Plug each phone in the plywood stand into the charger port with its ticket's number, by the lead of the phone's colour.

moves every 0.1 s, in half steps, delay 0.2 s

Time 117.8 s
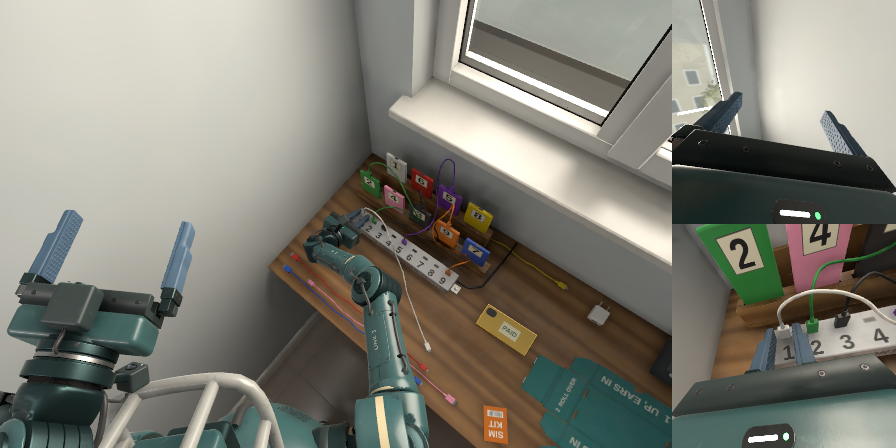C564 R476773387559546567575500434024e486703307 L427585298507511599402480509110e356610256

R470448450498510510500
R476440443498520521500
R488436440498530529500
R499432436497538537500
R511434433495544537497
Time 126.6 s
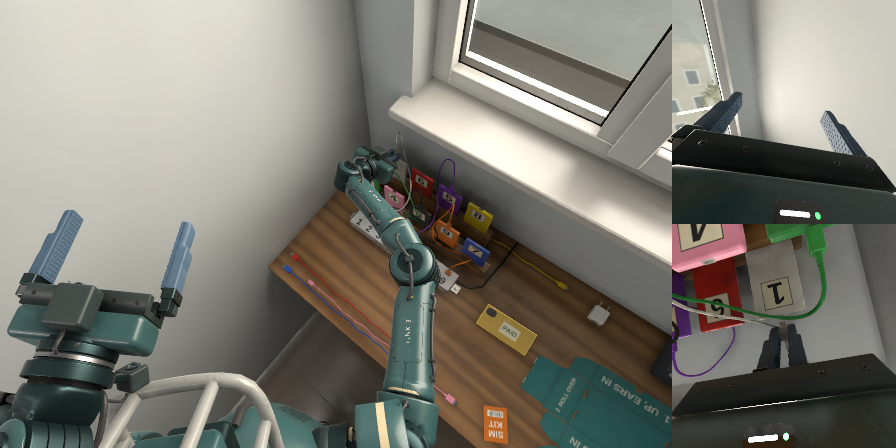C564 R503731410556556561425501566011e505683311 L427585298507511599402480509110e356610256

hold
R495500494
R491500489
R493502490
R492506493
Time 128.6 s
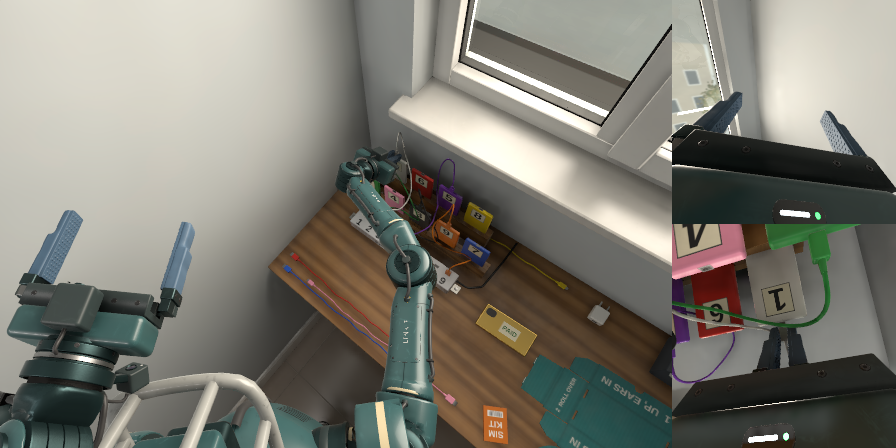C564 R504734411556556561425501566011e504685311 L427585298507511599402480509110e356610256

hold
hold
hold
hold
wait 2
R497500499
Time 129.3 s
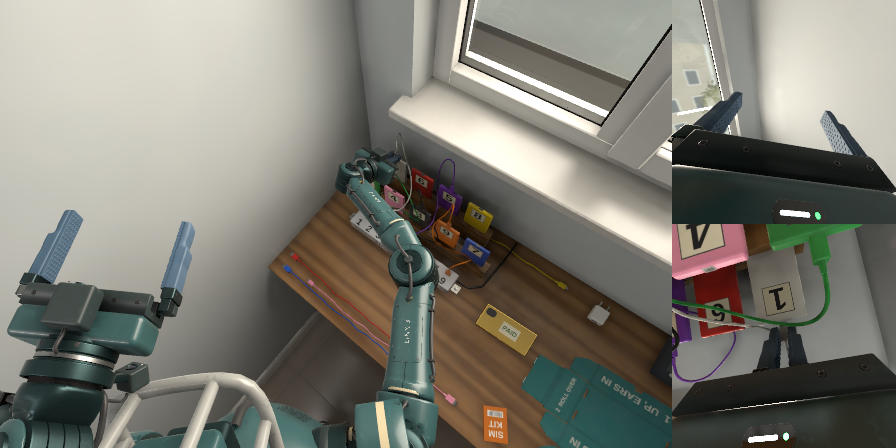C564 R504733411556556561425501566011e505684311 L427585298507511599402480509110e356610256

hold
R498500501
hold
hold
hold
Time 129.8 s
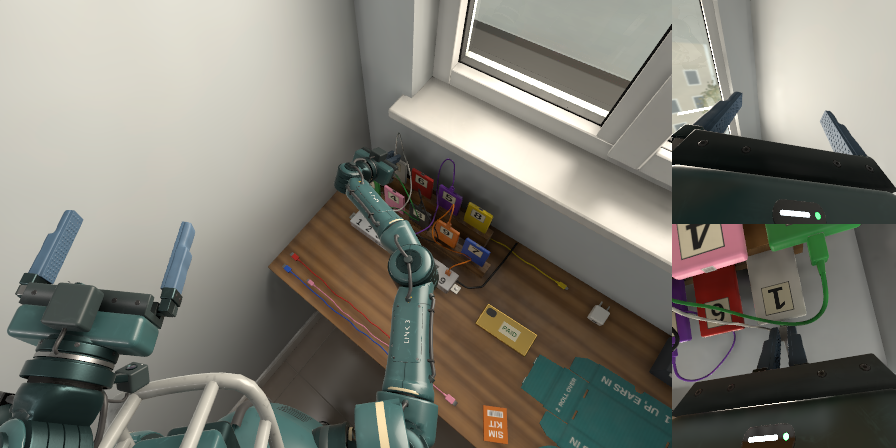C564 R503733411556556561425501566011e505684311 L427585298507511599402480509110e356610256

R500496500
R498494501499500498500
hold
R500502500
R500504500
R500506500
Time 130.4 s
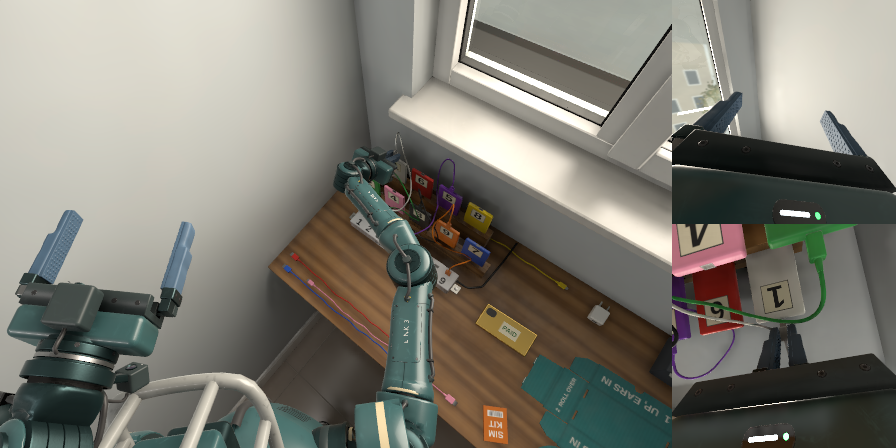C564 R503733411556556561425502566011e504684311 L427585298507511599402480509110e356610256

R500506500498500501500
R500508500
R500512500498500501500
R500516500
R500516500497500503500
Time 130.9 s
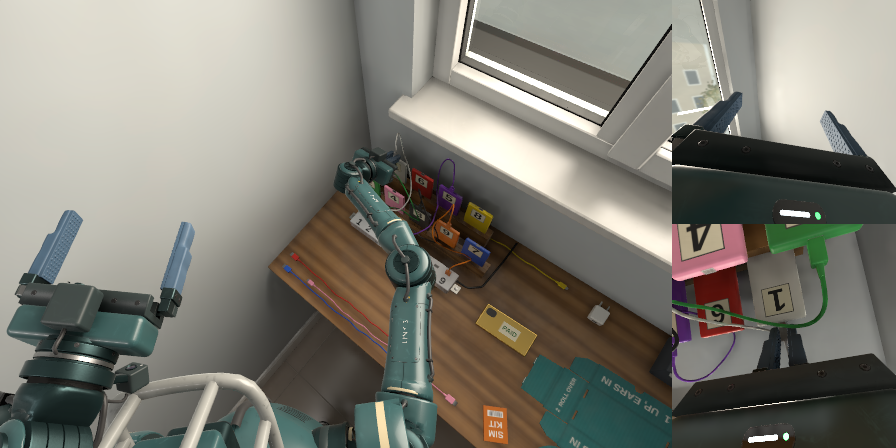C564 R503734411556556561425502567011e504685311 L427585298507511599402480509110e356610256

hold
R500516500496500502500
hold
hold
R500522500
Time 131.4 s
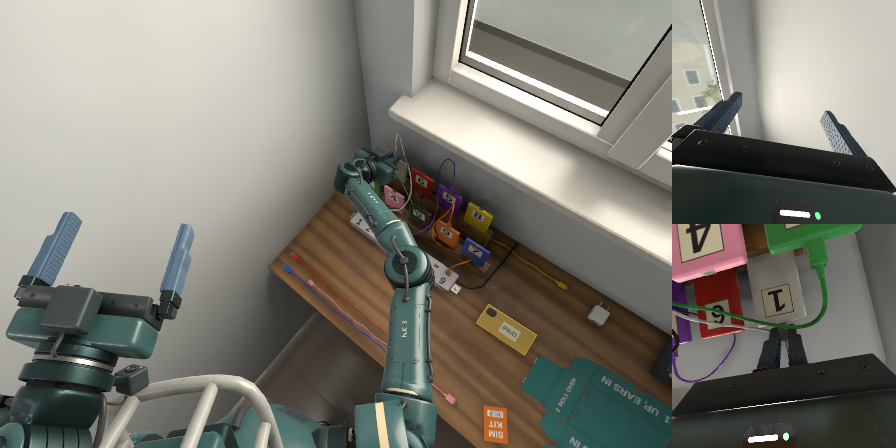C564 R503734411556556561426502567011e503685311 L427585297507510599402480509110e356610256

R500528500495500504500
R500534500492500506500
R500540500
R498536501494498505500
R497530499
R497522499495498503500
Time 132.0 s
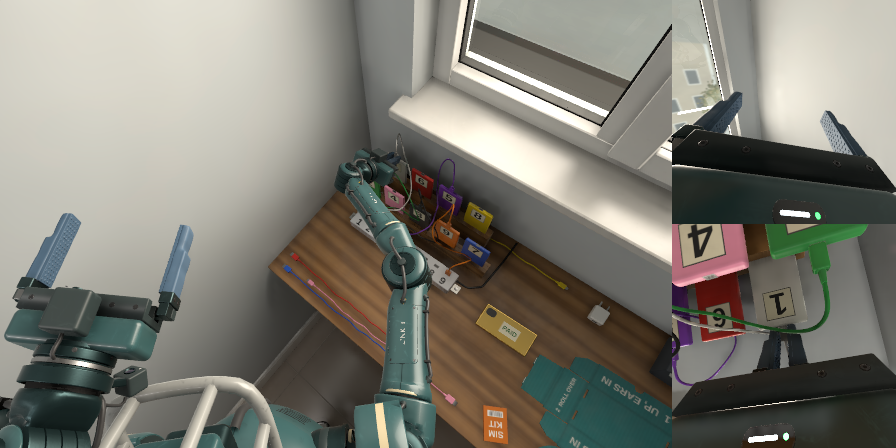C564 R504736411556557560426502567011e502686311 L427585297507510599402480509110e356610256

R498512501498500501500
R498504501500500500500
R498498501
R500496500500498500500e505490502
R500494500502500499500
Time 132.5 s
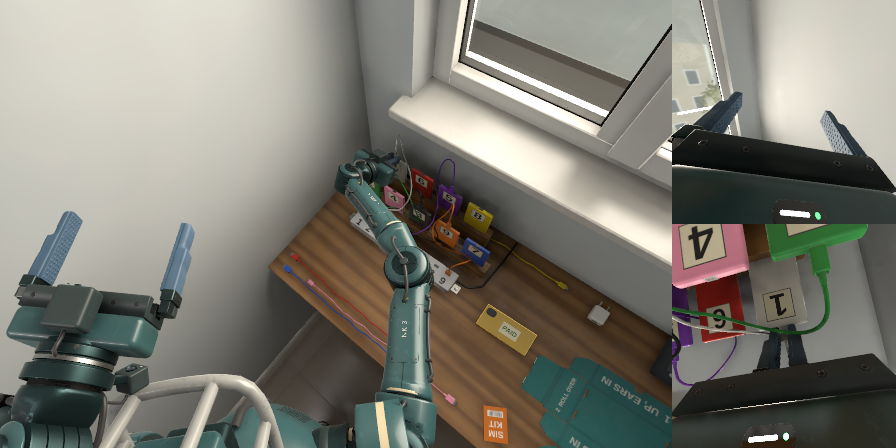C564 R503736411556556560426502567011e503686311 L427585298507511599402480509110e356610256

hold
hold
hold
hold
R500502500
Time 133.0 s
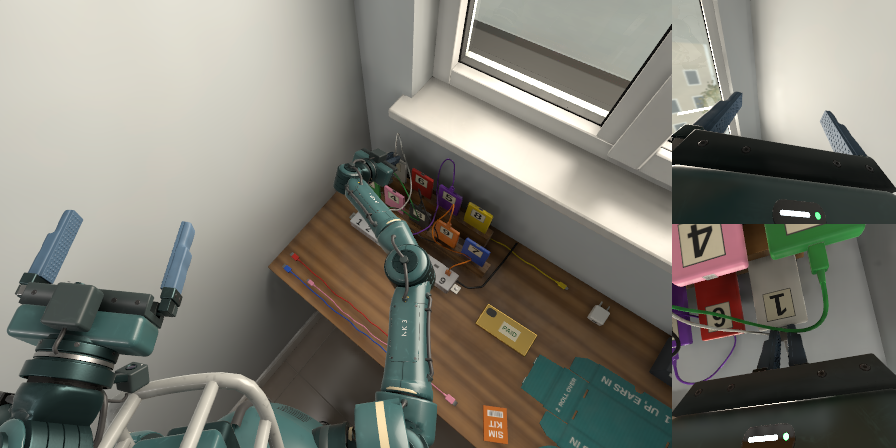C564 R503735411556556561426502567011e503685311 L427585298507511599402480509110e356610256

R500504500502500499510
hold
hold
hold
R499502498500500500503
R492496493
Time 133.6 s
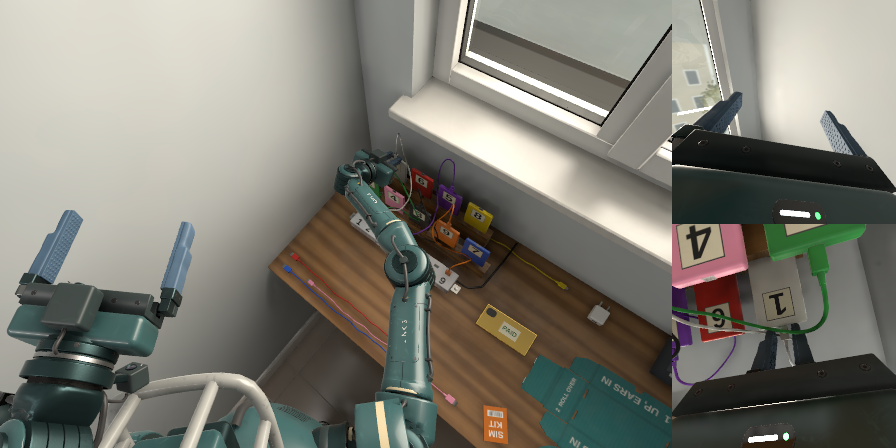C564 R503735411556555561426502567021e503685311 L427585298507511599402480509110e356610256

R484490483
R469480466
R452478447
R433476432e522476496
R418480419e507480501
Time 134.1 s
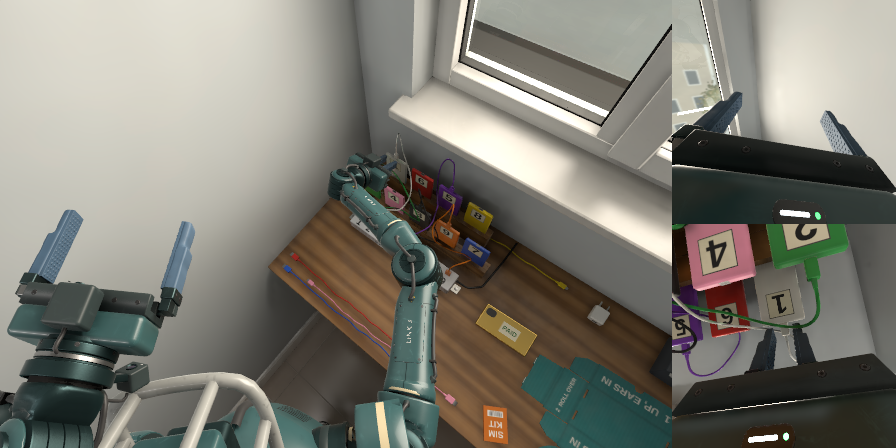C564 R498733405556555561426502567024e507683311 L427585298507511599402480509110e356610256

R417488420497494499500e501486502
R423496428495486498500e504488498
R428500440491472500500e514488498 Le499498503
R429506447485458500500e524486495
R427512448482450499500 Le502506499
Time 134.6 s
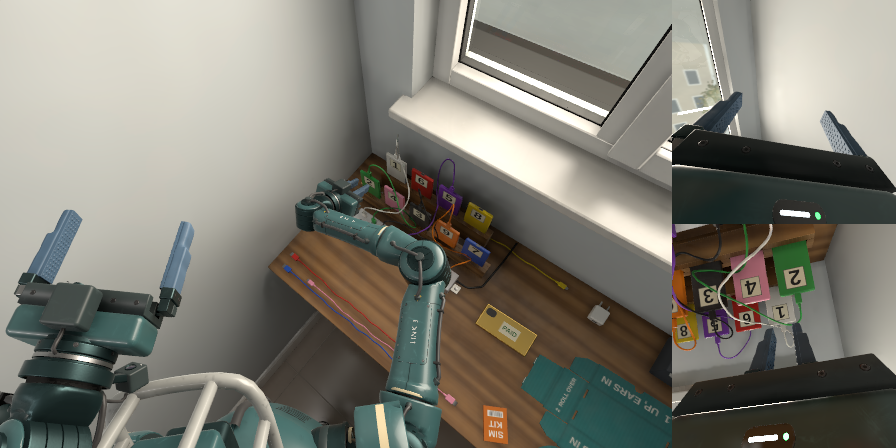C564 R478729385551556565420503560024e510679311 L427585298507511599403480509110e356609256

R423514447482448499500
R420522446482446499500
R420530446482444499500
R422534450482446499500
R424542454482446499500
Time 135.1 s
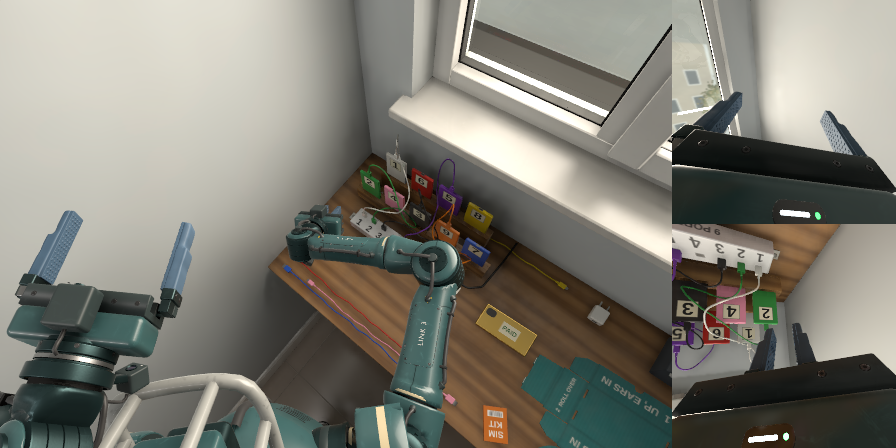C564 R459732372522566571403510521024e515676309 L427585298507511599402480509110e356610256

R423550458482444499500e494514501
R430558462482444499500e492512502 Le500500500
R437566468483446501500e492518502
R445574471483446501500e486526502
R452576478484446499500e486520502
